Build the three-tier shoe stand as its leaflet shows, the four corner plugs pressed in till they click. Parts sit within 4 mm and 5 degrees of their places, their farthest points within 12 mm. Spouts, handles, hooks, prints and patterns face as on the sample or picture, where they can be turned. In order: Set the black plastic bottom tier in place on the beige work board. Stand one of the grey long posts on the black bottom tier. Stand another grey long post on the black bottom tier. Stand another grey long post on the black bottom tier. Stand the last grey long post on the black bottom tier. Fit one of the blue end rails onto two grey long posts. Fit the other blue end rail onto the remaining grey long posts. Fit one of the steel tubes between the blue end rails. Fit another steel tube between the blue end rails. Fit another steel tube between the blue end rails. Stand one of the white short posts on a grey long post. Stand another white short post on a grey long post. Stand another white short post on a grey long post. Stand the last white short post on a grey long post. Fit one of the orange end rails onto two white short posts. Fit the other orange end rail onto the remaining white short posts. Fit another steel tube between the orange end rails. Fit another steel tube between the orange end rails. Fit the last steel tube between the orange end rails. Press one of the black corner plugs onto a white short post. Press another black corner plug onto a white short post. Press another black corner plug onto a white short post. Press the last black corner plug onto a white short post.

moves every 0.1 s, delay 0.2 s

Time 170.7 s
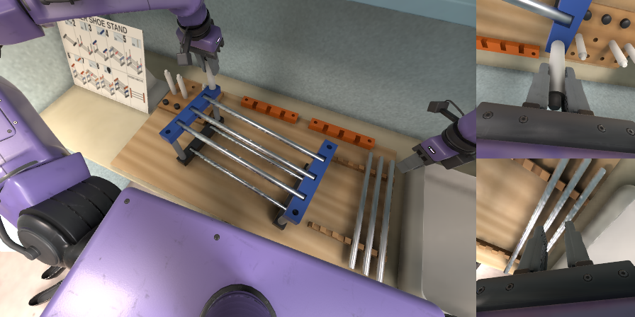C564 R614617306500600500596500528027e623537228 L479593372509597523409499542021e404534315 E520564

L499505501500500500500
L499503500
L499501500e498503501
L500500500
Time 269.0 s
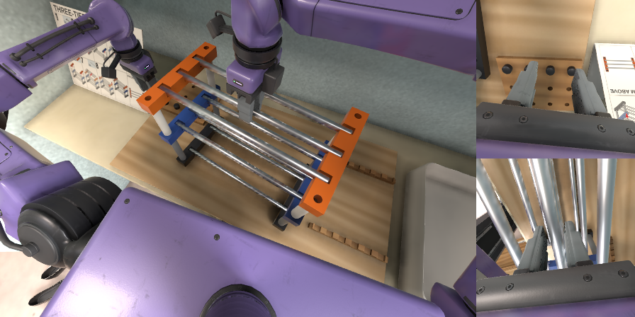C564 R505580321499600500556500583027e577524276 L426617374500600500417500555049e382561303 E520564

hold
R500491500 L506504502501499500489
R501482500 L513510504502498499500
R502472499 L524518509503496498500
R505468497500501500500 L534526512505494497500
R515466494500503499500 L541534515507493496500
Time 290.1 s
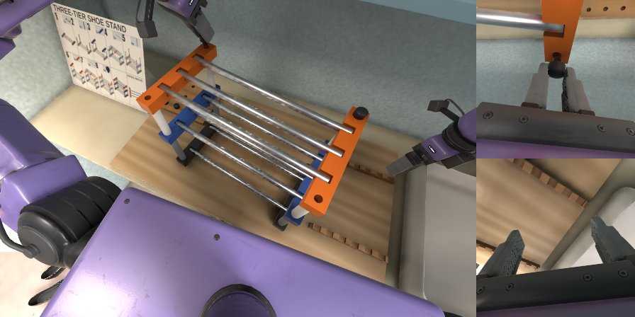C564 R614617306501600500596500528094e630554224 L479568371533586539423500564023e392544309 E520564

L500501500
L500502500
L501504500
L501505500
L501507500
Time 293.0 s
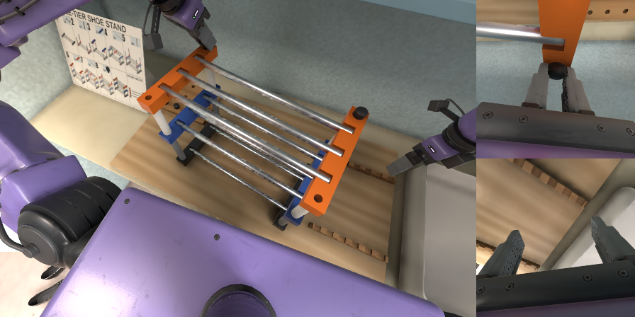C564 R614617306500600500596500528094e630554224 L480573371533586539423500564023e391546309 E520564

L500501500500500500515
hold
hold
hold
hold
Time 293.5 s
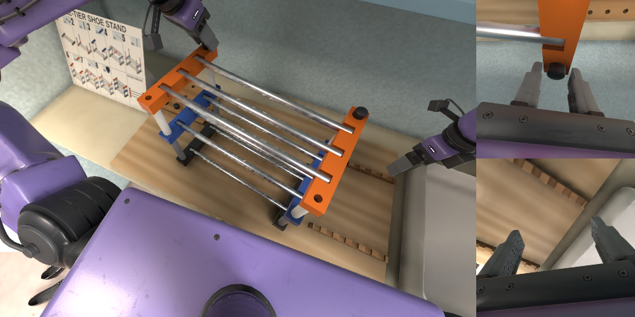C564 R614617306500600500596500528094e630554224 L480573371533586539423500564038e391546309 E520564

hold
L500493501
L499485500
L497479500500499501500
L493479498499498501500
L484486498499496501500e495502496
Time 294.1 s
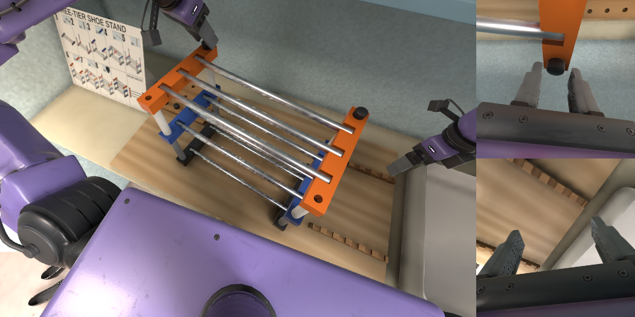C564 R614617306500600500596500528094e630554224 L480570371533586539423500564038e392544309 E520564

L474496498498495501500e489511493
L461511502498492501500
L451524506497489502500
L447536512497485502500
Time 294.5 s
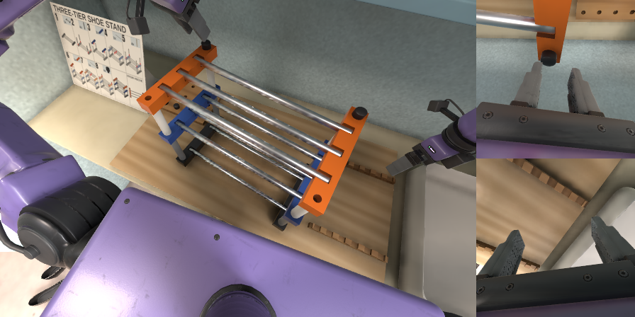C564 R614617306500600500596500528094e630554224 L472567371529587539420500560038e389547307 E520564

L449543516496483502500
L453549520496483503500
L456552522496482503500
L458554524495482503500
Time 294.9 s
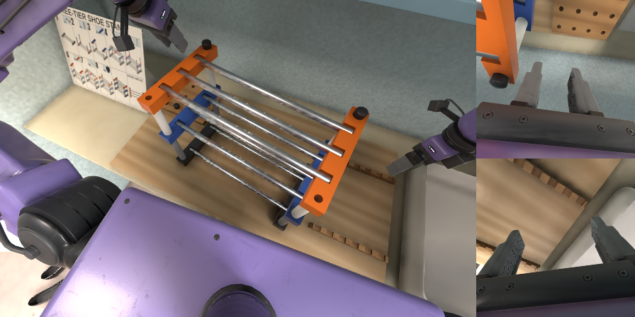C564 R614617306500600500596500528094e630554224 L456580375521589540410501545038e383556302 E520564

L460555524494482502500
L463556524493483502500
L465557524492484502500
L467558523491484502500
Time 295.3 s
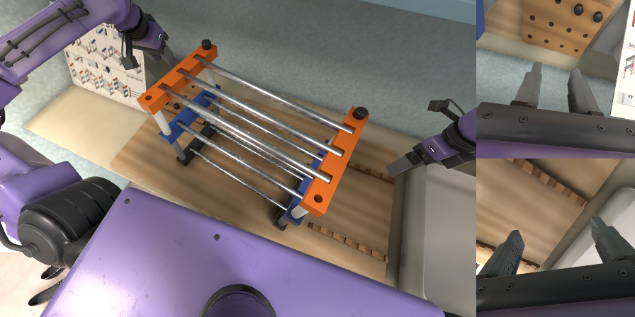C564 R614617306500600500596500528094e630554224 L442598383511592537403501525038e381561301 E520564

L468559522491485502500
L470560519490486502500
L471562516491487501500e512500517
L475562512491487501500e513504518
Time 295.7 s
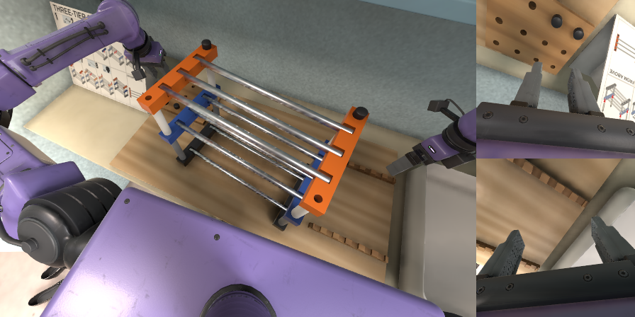C564 R614617306500600500596500528094e630554224 L433616390504596529400501510038e383561304 E520564

L479561507493488500500
L486550504495491500500
L492538501497494500500
L497521500498496500500
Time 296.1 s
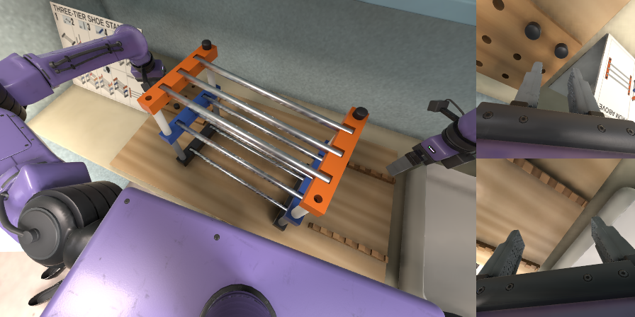C564 R614617306501600500596500528094e630554224 L424638394499598519400500494038e388562311 E520564

hold
hold
hold
L501506500501501500500
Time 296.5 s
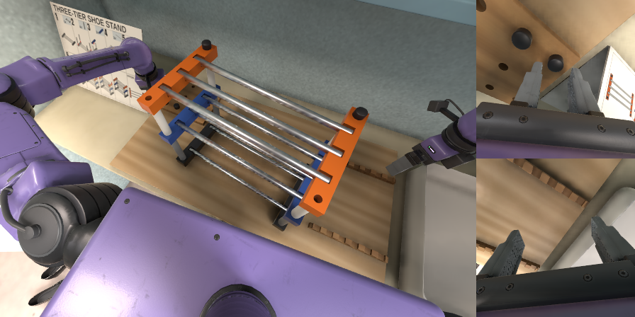C564 R614617306500600500596500528094e630554224 L423644394498599517400500490038e389563313 E520564

L501512501
L501516501
L500515501
L500511500
hold
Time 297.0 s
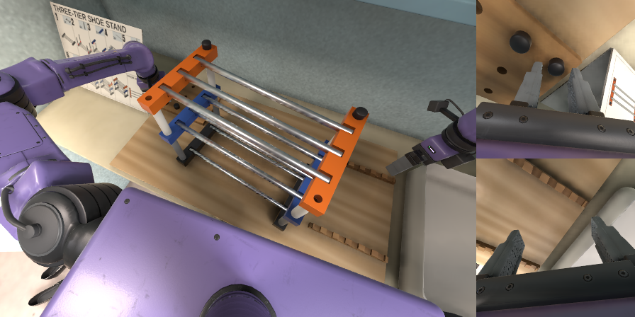C564 R614617306500600500596500528094e630554224 L423647394498598518400500491038e390563314 E520564

hold
L500500500500500500462
hold
hold
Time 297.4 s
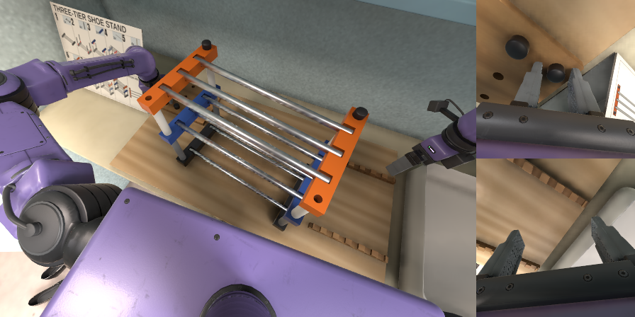C564 R614617306500600500596500528094e630554224 L423650394498598518400500491038e390564314 E520564

hold
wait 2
L500493500
L500486500
L501474498500502500500
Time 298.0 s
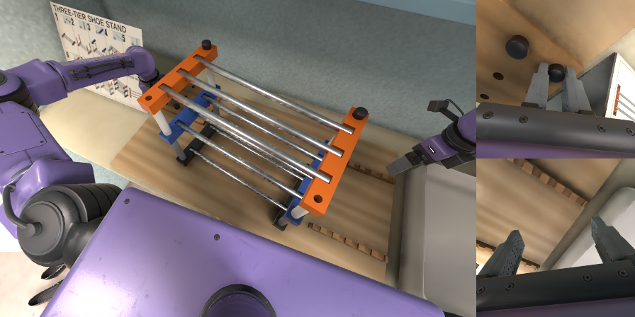C564 R614617306500600500596500528094e630554224 L423650394498598517400500491023e390564314 E520564

L502464493500504500500
L504454484500507500500
L506448474500510500500
L508446464500512500500
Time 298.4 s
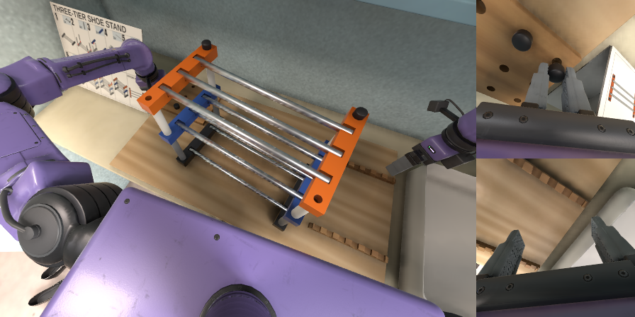C564 R614617306500600500596500528094e630554224 L423643393499598518400500493023e389562312 E520564

L511446459499513500500
L513447457499513500500
L514447457499514500500
L515448457499514500500
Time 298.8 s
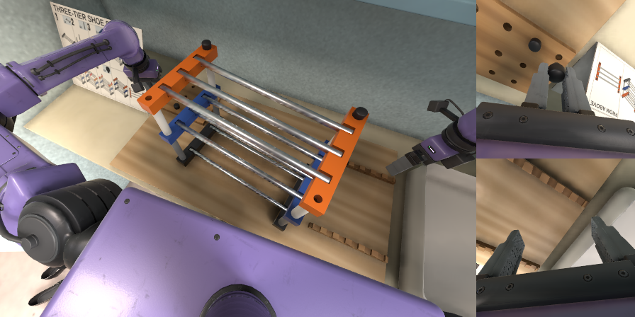C564 R614617306500600500596500528094e630554224 L426623382502598518400500507023e380566300 E520564

L516447458499515500500
L516447458499515501500
L517446459499516501500
L518446459499516500500
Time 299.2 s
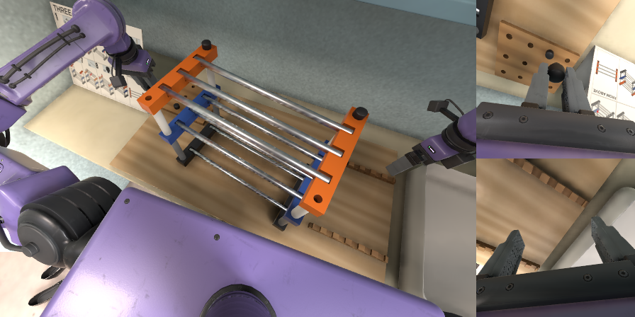C564 R614617306500600500596500528094e630554224 L431605368505598518403500523023e377570294 E520564

L519446459499516500500
L520447459500516500500
L521448458500516500500
L523450456499516500500
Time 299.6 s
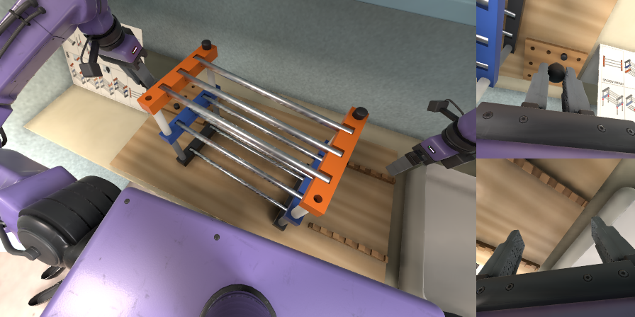C564 R614617306500600500596500528094e630554224 L436590356507598517408500538023e376569294 E520564

L524453455499515500500
L524461456499513500500
L522470459499511500500
L518485465499508500500
